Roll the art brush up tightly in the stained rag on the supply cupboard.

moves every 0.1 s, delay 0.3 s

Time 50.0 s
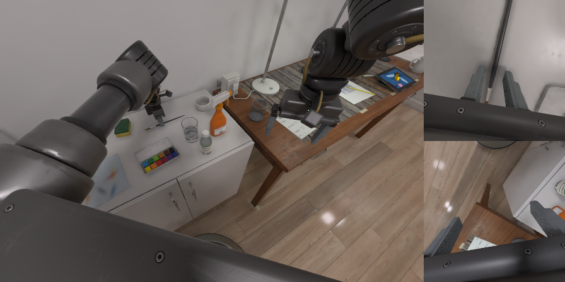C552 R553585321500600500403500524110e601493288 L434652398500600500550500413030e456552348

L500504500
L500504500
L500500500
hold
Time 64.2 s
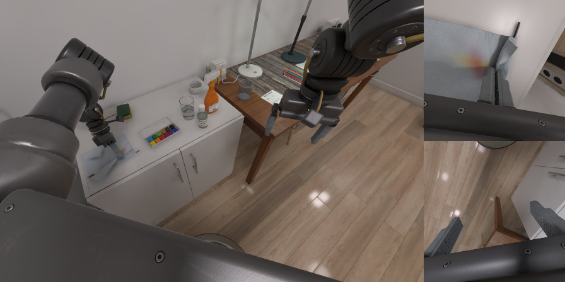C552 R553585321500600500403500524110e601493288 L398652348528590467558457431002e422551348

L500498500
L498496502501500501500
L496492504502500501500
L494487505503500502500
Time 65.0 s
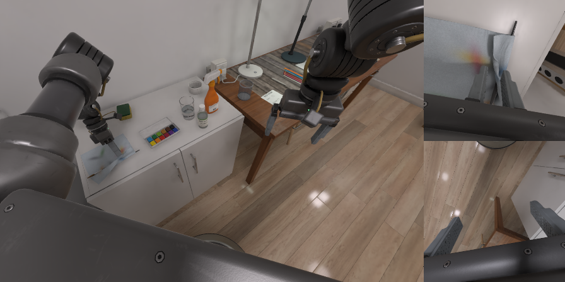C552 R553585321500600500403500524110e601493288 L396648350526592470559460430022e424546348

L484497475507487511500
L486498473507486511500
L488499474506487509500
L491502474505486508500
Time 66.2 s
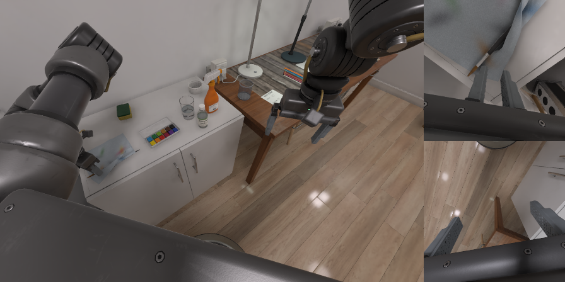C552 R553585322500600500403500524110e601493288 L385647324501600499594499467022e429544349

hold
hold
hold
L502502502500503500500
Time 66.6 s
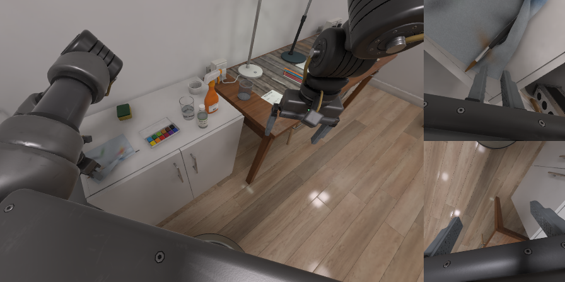C552 R553585321500600500403500524110e601493288 L385650322500600500595500469022e428547349

L503504503500507500500
L504506503500509500500
L505507503500510500500
L504508502
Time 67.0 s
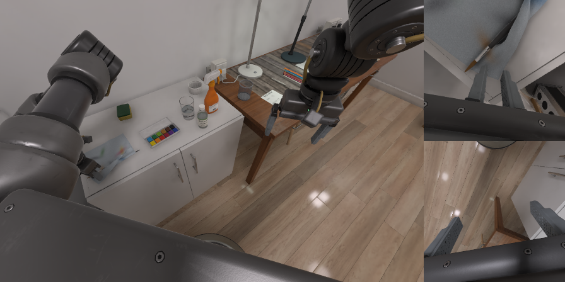C552 R553585321500600500403500524110e601493288 L385650322500600500595500468022e428547349

L502509501
hold
L500503500500500500497
L500503500500500500490
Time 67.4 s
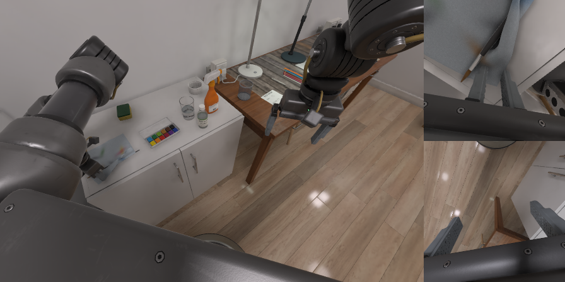C552 R553585321500600500403500524110e601493288 L387653323500600500590500457022e430550349

L500503500500500500494
L499503501500500500496
hold
L500503500
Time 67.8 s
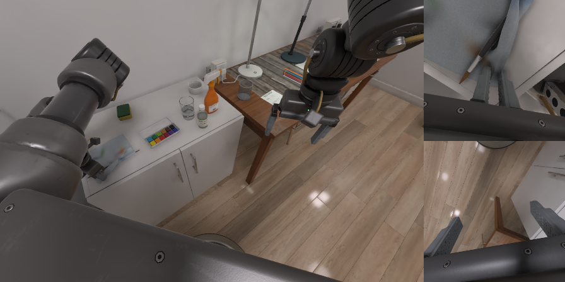C552 R553585322500600500403500524110e601493289 L387654323500600500590500457013e430551350

L500503500500500500497
hold
L500503500500500500497
hold
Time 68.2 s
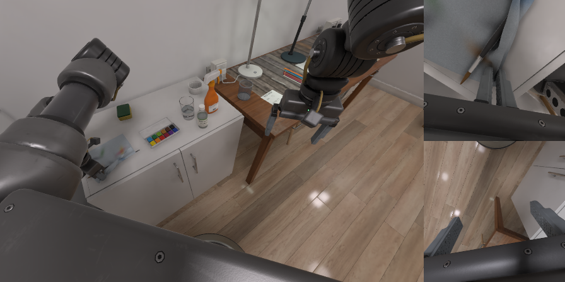C552 R553585321500600500403500524110e601493289 L387654323500600500590500456008e430551350

hold
hold
L499502500499501499500
L499500500497502497504
L497498501494504494500
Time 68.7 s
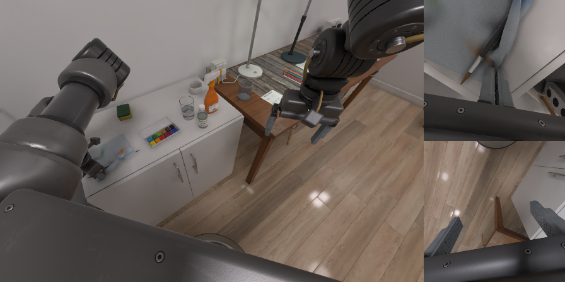C552 R553585321500600500403500524110e601493289 L387654323500600500590500456002e431551350

L495494501491507492500
L493492502490509490500
L492493504491511488500
L491494506491511488500
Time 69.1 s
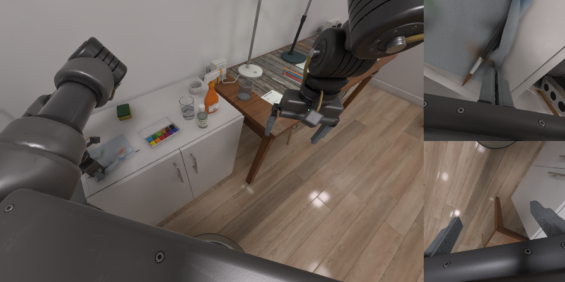C552 R553585321500600500403500524110e601493288 L386653323507599492587490451002e428550349

L490495507491511488500
L490496506492510489500
L491498505495509492500
L492500506497507494500
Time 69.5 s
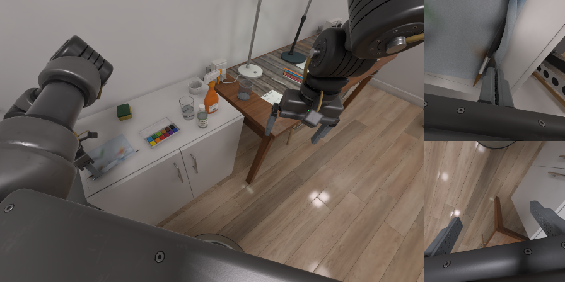C552 R553585321500600500403500524110e601493288 L382650326521595476575469441002e418550348

L491503507498507494500
L491506508499507495500
L492508508500506497500
L494506506501504498500
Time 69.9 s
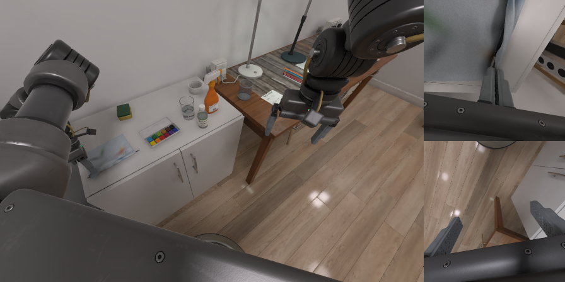C552 R553585321500600500403500524110e601493288 L379650328527591468565459436002e412551346

hold
hold
hold
L500500500
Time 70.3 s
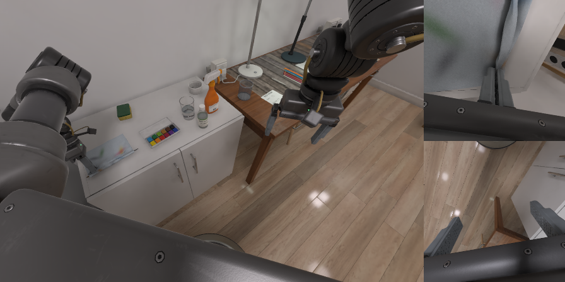C552 R553585321500600500403500524110e601493288 L376652331528590466558456431002e406554344

hold
L500500500500500500520
L500498500
L500497500
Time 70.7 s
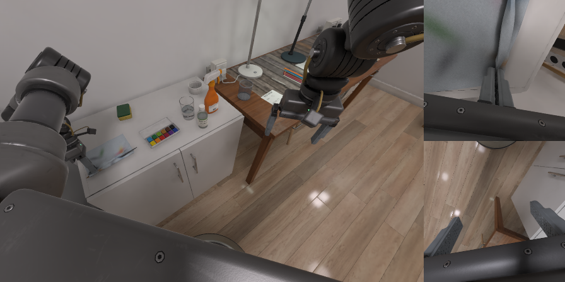C552 R553585321500600500403500524110e601493288 L376652331528590467558456431002e406554344

hold
L499500500
L498496502501500501500
L497492504502500502500
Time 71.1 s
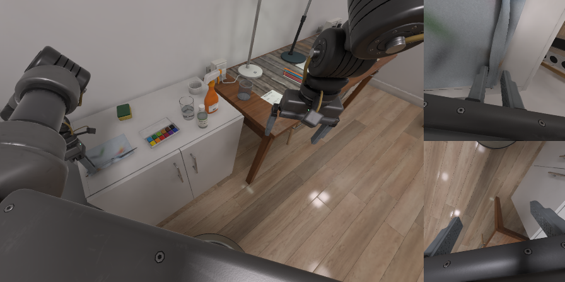C552 R553585321500600500403500524110e601493289 L376651331528590467558456431022e406553344

L495488508504500503500
L494487512505500505500
L492491518507500506500
L491497525509500507500
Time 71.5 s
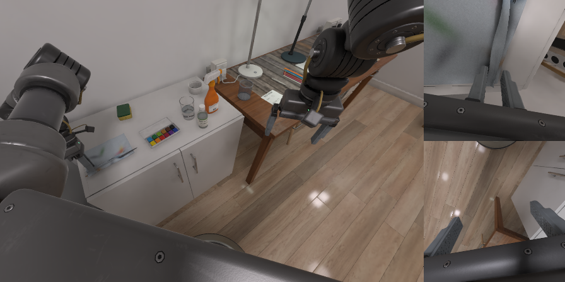C552 R553585321500600500403500524110e601493288 L375649332527591468559459431022e407552344

L488501532511500509500
L486503538512500511500e511494503
L486503539512500511500e511496503
L488502536512500510500e511498503
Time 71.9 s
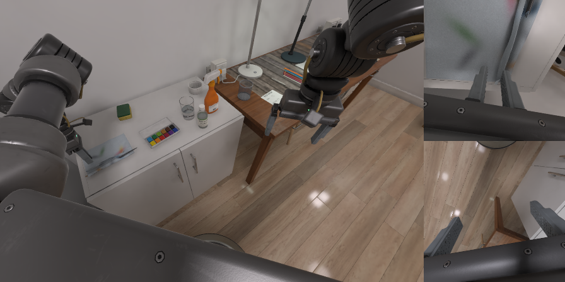C552 R553585321500600500403500524110e601493288 L371646340518596479562472427022e410548345

L491502526510500508500e509500502
L494503517507500506500
L496505510
L498506506
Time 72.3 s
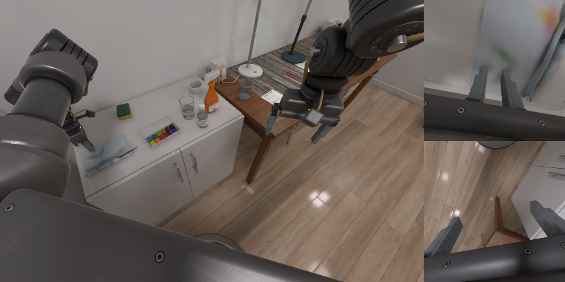C552 R553585321500600500403500524110e601492288 L366647356504600495565494424022e414546347

L499504503
hold
L500500500
hold
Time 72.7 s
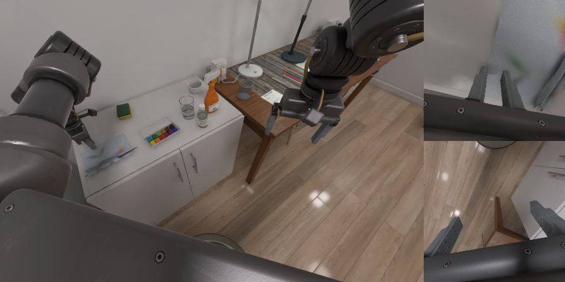C552 R553585321500600500403500524110e601492288 L364649360500600499565500424022e415547347

hold
L500502500
L499504500501501500500
L499507501
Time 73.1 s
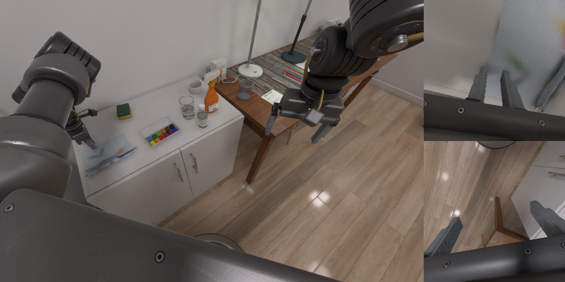C552 R553585321500600500403500524110e601492288 L364649360500600500565500424022e415547347

L499509501
L500509500
L500507500
L500504500
